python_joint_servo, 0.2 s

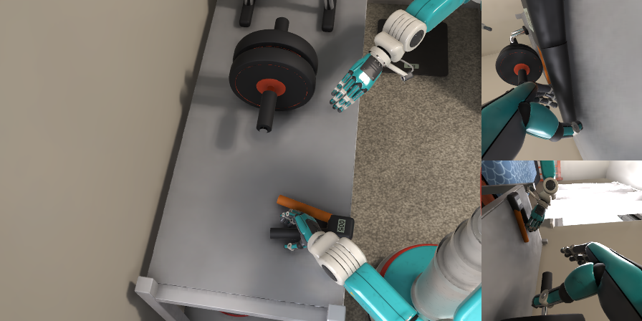R joints 124 78 -120 129 97 -15 -37, 356 -119 132, 62 24 -74, 18 88 43, 63, tips 10 -8 81, 14 68 83, 3 70 83, -8 70 80, -18 68 68. L joints 53 52 -54 102 69 -37 -65, 435 123 12, 73 4 -68, -5 100 1, 36, tips 10 -8 82, 14 -53 83, 3 -54 83, -8 -54 80, -18 -56 72. Torso joints 331. Camera 373 475 969, 17 -46 -87, -98 -17 -10
right.servo_j([2.167, 1.368, -2.095, 2.247, 1.700, -0.253, -0.652])
right.gripper.move(0.063)
right.move_thumb(0.010, -0.008, 0.081)
right.move_index(0.014, 0.068, 0.083)
right.move_middle(0.003, 0.070, 0.083)
right.move_ring(-0.008, 0.070, 0.080)
right.move_little(-0.018, 0.068, 0.068)
left.servo_j([0.918, 0.909, -0.950, 1.772, 1.201, -0.652, -1.132])
left.gripper.move(0.036)
left.move_thumb(0.010, -0.008, 0.082)
left.move_index(0.014, -0.053, 0.083)
left.move_middle(0.003, -0.054, 0.083)
left.move_ring(-0.008, -0.054, 0.080)
left.move_little(-0.018, -0.056, 0.072)
torso.move(0.331)

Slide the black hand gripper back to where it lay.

right.move_thumb(0.011, -0.008, 0.081)
right.move_index(0.014, 0.069, 0.082)
left.gripper.move(0.026)
left.move_thumb(0.010, -0.013, 0.082)
left.move_index(0.014, -0.048, 0.083)
left.move_middle(0.003, -0.049, 0.083)
left.move_ring(-0.008, -0.049, 0.080)
left.move_little(-0.018, -0.050, 0.072)
